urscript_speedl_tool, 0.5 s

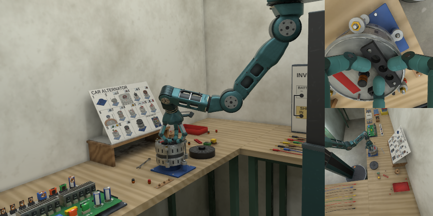R 30 417 1410, 1 100 -1, -24 -1 -97, 26, tips 0 -22 135, 20 11 136, -17 10 135. Base. Camera 552, -1 18 98, 100 6 0

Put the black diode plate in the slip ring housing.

speedl(in_tool([0.000, -0.001, -0.007, 0.00, 0.00, 0.00]), a=5)
rq_move(180)
set_thumb([0.000, -0.013, 0.002])
set_index([0.011, 0.007, 0.001])
set_middle([-0.015, 0.009, 0.004])
set_base([0.000, 0.000, 0.000])
